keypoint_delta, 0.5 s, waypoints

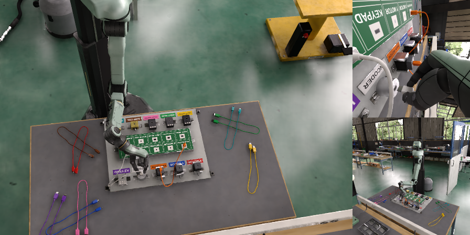R -36 1864 694, 15 67 -73, 98 -4 17, 5, tips 20 38 149, 21 70 150, 8 54 76, -14 51 68. Base. Camera 2754, 7 87 48, 100 -8 0

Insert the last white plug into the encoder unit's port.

R501509501504499502494500500t501507498i501492497m500500500r500500501 B500500500
